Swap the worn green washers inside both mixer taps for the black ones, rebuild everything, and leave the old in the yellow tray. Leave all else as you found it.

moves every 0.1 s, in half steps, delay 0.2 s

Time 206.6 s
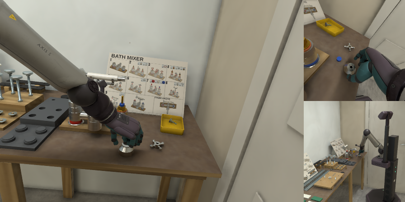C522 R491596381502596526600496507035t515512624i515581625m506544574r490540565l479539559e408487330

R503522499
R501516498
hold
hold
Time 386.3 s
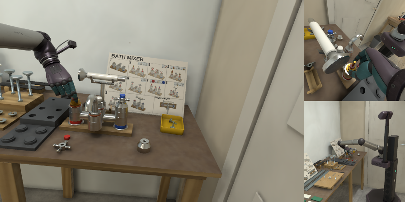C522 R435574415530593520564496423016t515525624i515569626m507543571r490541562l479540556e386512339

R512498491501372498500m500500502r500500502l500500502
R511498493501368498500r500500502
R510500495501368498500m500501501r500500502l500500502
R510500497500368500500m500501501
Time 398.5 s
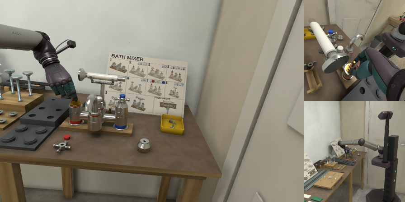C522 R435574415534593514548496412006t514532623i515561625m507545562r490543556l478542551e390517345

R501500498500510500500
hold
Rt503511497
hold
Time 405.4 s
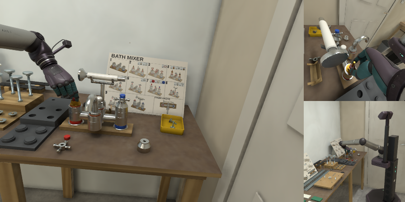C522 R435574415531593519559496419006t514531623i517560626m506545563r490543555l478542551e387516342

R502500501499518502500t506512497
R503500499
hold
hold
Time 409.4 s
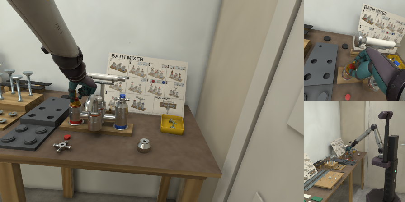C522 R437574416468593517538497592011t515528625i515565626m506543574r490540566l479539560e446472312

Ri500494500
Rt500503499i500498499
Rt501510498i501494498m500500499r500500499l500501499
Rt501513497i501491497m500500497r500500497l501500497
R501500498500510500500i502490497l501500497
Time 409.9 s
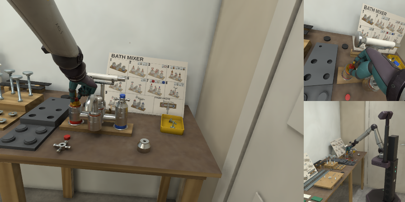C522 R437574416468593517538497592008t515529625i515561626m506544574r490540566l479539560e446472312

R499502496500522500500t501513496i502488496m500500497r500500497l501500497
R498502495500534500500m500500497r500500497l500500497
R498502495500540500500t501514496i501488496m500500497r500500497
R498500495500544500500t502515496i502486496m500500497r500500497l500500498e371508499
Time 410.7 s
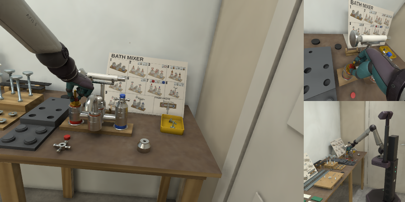C522 R437574415475593526565497576006t514531624i516560625m507544566r491540559l479540553e419472312

R496502494501574498500
R494500494501596498500m500501498r500501499l500501499
R491500495501614498500e340602520
R489500496501620498500e368612536
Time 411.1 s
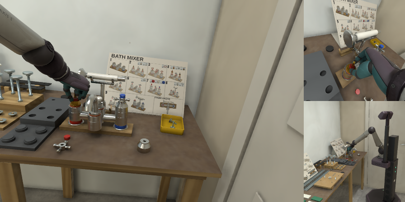C522 R437574415485593533588497548006t514531624i516560625m507544563r490541557l479541552e398480312

R488500498501622498500r500502499
R490500499501624498500
R489500500500624500500
R490500503500624500500
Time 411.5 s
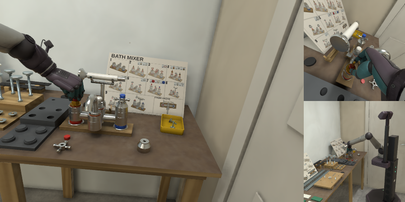C522 R436574415508593535599496486007t513531624i516560625m507545563r490543556l478541551e380497319

R490500505500622500500t505516496
R492500506500618500500
R494500504500604500500
R497500503498584499500t506514496
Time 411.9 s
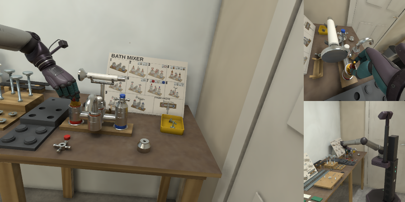C522 R435574415528593523570496429006t513533624i515561626m507545563r490543556l478541551e382513336

R500500500498554499500
hold
hold
hold
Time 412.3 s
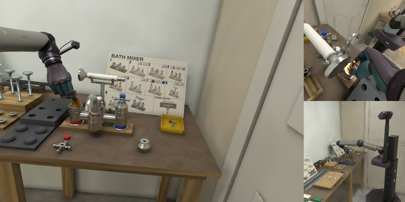C522 R435574416535593511540495408006t514532624i515561626m507545563r490543556l478541551e392521347

hold
R503500497501498503500t504513496i502486495
R503500497501494503500t502506498i501494498
R503500497502492501500t500499500i500501500
R503500497500490500500t500498500i500503500
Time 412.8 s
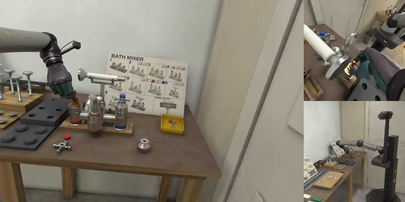C522 R435574415535593510539496408006t514532624i515561625m507545563r490543556l478541551e392520347

R503500497500486500500t500496500i499505500
R501500496500478500500t501494500i500507500m500500502r500498502l500499502
R502498494500460500500t502494500i500505500m500499507r500498506l500498505
R503498492500440500500t501495500i500502500m500499506r500500505l500499504
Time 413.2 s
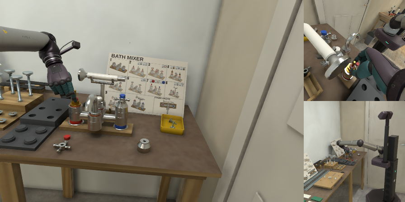C522 R435574415534593513544496411011t514529624i515565625m507545563r490543556l478541551e390519345

R505496491500414500500t501499500m499500506r500499503
R507496492500394500500t500501500m499500505r500500502l500500502
R510496491501378498500m500499504r500500502
R511496493501372498500m500500503r500501503
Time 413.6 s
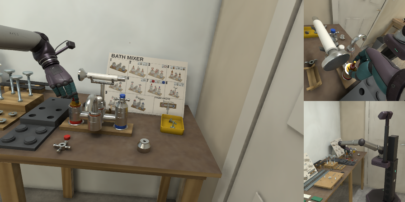C522 R435575415527593523571497430018t515524624i515569625m506544570r490541562l478540555e382510334

R511498493501368498500r500500502l501500502
R510498495501368498500r500500502
R510500497500368500500r500499501
R509500499502372501500r500499501l500500501
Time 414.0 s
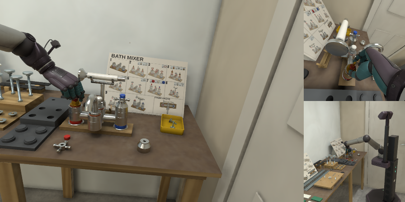C522 R436574415507594535599497490016t515525624i515569625m506544574r490541564l479540558e382493317

R507498498502392501500
R504496499504414499500
R503494499504432499500t499501500
R504494501504442501500e625460500
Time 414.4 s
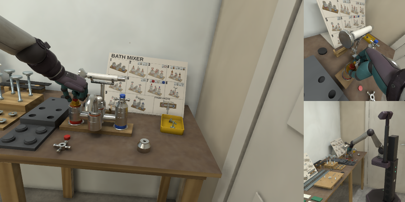C522 R437575415484594531585497552017t516524624i515569625m506544574r490540566l479540559e403478313

R506494502502446501500
R506492502502450501500
R506492502502452501500t500501500
R506492502502454501500
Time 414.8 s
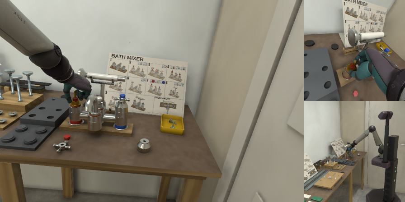C522 R436575415475594525564497576017t515525624i515569625m506544574r490540566l479540559e423472313

R505492504502456501500e630502497
R503490503502466501500e599504497
R502492501
hold
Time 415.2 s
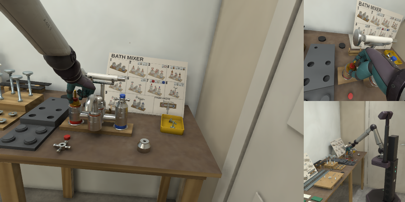C522 R437575416470594518544497590016t515525624i515569625m506544574r490540566l479540559e442472313

hold
hold
hold
Rt500503500i500496500
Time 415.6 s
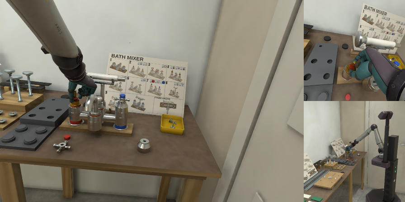C522 R437574416469593517538496592016t515526624i515569625m506544574r490540566l479540559e446472313

Rt500505500i500495500
Ri500495500
Rt500505500i500495500
Rt500499500i500495500
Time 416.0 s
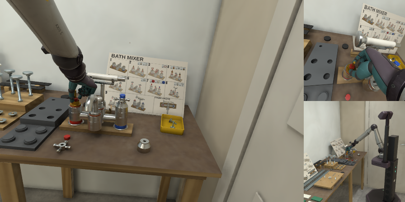C522 R437574416468593517538496592011t515528625i515565626m506544574r490540566l479540559e446472313

Ri501494500
Rt500502500i500497500
Rt501509498i501495498
Rt501513497i501492497m500500497r500500497l500500498
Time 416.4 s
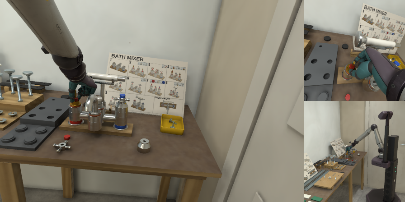C522 R437574416468593517538496592009t515528625i515561626m506544574r490540566l479540559e446472313

R499500496500510500500i502491497
R499500496500524500500t501513497i502489497m500500497r500500497l501500497
R499500496500536500500t501514496i502488496m500500497r500500497
R498500495500542500500t501515496i502486496m500500497l501501498
R499500496500544500500i502485495m500500497r500500497l500500498e368510500
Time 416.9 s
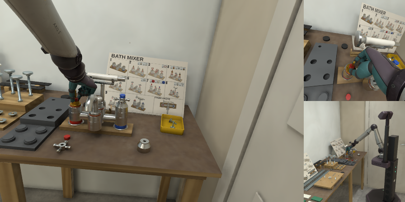C522 R437574416469593518544497590006t515531625i516561626m506544571r490540562l479540556e438471313

R498500495500546500500t503515496m500500497r500500497l500500498e369516498
R498500495501548498500
R498500495501548498500m500500497r500501498l500501498e377530499
R498500495501556498500
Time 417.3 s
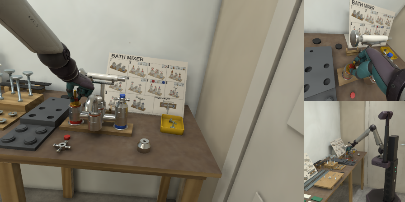C522 R437574415474593525564497577006t514531624i517560626m506544567r491540559l479540554e419473312

R498502495501576498500t504515495m500500497r499501498l500501498e353562501
R493500495501598498500
R491500495501614498500
R489498496501620498500i501486495m500501499r500502499l500501499
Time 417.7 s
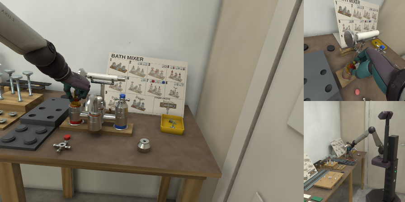C522 R437574415483593532585497553006t515531624i517560626m506544564r490541557l478541552e397480312

R490498499501622498500
R489498500501622498500
R489500500501624498500
R490500503500624500500
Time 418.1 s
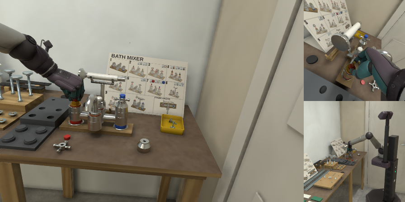C522 R436574415506593535600497493007t514531624i516560626m506545562r490543556l478542551e379498319

R490500503500622500500t506516496
R492500504500616500500
R494500504500602500500
R499500504497582501500
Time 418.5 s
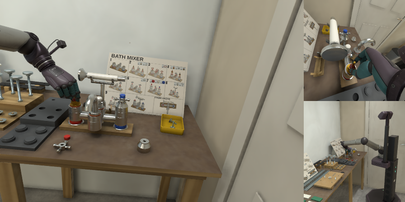C522 R435574415527593525574496433006t514532624i515561626m506545562r490543556l478542551e382514336

R499500502497552501500
hold
hold
hold
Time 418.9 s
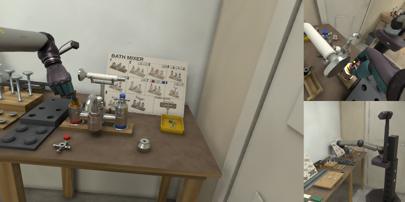C522 R435574415535593511540496409006t515532625i515561626m506545562r490543556l478542551e391521347

Rt503513496i502486495
R503498497t503515496i502485495
R503498497502498501500t502509497i501491497
R503498497502496501500t500502500i500499500
R503498497502492501500t500498500i500502500
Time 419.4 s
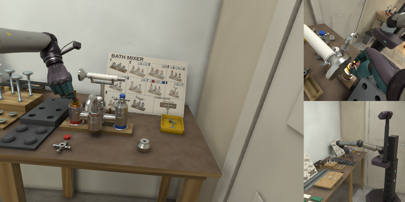C522 R435574415535593510538495408006t516532625i515561626m506545562r490543556l478542551e392521348

R503500497500490500500t500497500i499504500
R503500497500488500500t501493500i500508500m500500502r500499501l500499501
R501500496500484500500i500507499r500499502
R501498496500474500500t500496500i500503500m500499507r500498506l501498505
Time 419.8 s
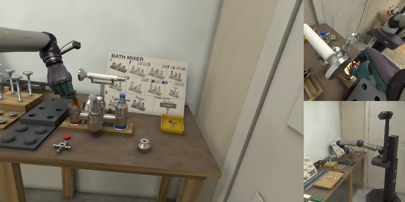C522 R435574415534593512542496409011t515529625i515564626m506545562r490543556l478542551e390520346

R502498494500456500500t499500500m500498508r500499504l501499503
R505496493500434500500i500499500m500499508r500499503l501499506
R505496491500408500500r500500502
R508496490500388500500l500499504
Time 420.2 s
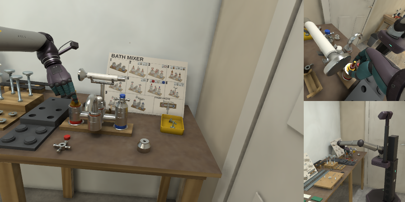C522 R435575416532593517556496417017t515524625i515569626m506543570r490541561l479540555e385516341

R510498491500376500500m500500501r500500502
R512498491501370498500m500500501r500500502
R511500493501368498500r500500502
R510500495503368499500r500500502
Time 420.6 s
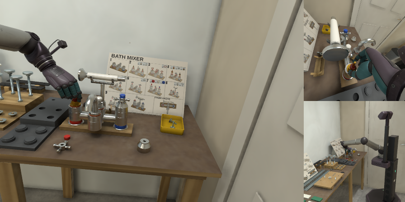C522 R436574415517594531592497461016t515525625i515569625m506543573r490540563l478539559e379502323

R510502497502368501500r500500502
R509500499502376501500
R506498500503398499500
R504494499503420499500t499501499
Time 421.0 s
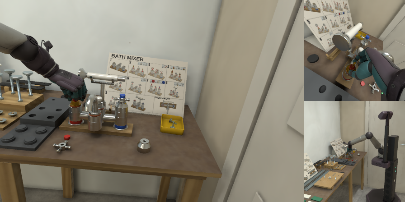C522 R437575415492594534595497530016t515524625i515569625m507543574r490540566l478539559e393483313

R503494499503438499500t498502499e622452497
R504494499502446501500
R504494501502448501500
R506494502502450501500e635478501
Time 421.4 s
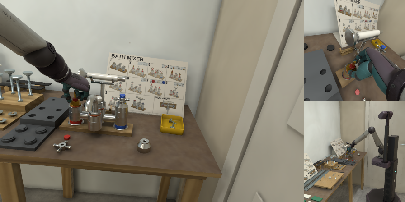C522 R437575415478594528573497568016t515525624i515569625m507543574r490540566l478539559e413474313

R506492502502452501500
R504494501502456501500
R503492503502458501500
R501492503502470501500
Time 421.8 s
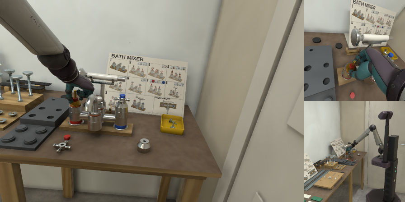C522 R437575416472594521553497585015t515525624i515569625m507543574r490540566l478539559e434471313

R502492501
hold
hold
hold
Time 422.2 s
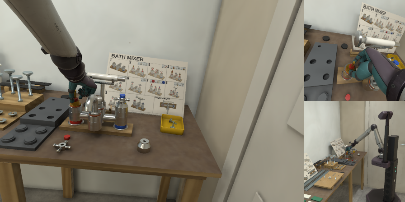C522 R437574416469594517539496592015t515525624i515569625m507543574r490540566l478539559e445472313

hold
Rt500504500i500495500
hold
Rt500504500i500495500
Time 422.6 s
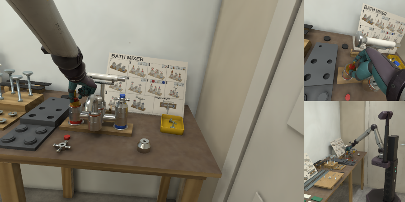C522 R437574416469593517539496592014t515526624i515568625m507543574r490540566l478539559e446472313

Rt500501500i500495500
Rt500499500i500495500
Ri500494500
Rt500502499i500497499
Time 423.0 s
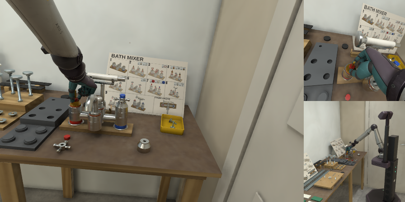C522 R437574416469593517539496592009t515528624i515561626m507544574r490540566l478539559e446472313

Rt501508498i501493497m500500499r500500499l501500499
Rt501513497i502489495m500500497r500500497l501500497
Ri502488496
Ri502488496m500500497r500500497l501500497
R499500496500512500500t501511497m500500497r500500497l501500497
R499500496500526500500t501512497i502487496m500500497
